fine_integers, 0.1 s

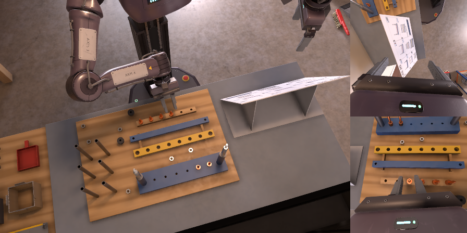R 348 -107 96, 57 -6 -82, -10 -100 0, 30. L 464 299 475, 0 0 -100, -86 50 0, 110. Base. Camera 831 -284 1216, -36 15 -92, 45 89 -3
34830,-10658,9579,29635,-1485,9396,3033,46354,29887,47507,15628,-27207,9,11000,0,0,0

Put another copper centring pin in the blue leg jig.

34863,-10666,8893,29629,-1486,9361,3033,46497,29926,47436,15627,-27203,-3,11000,-12,3,0
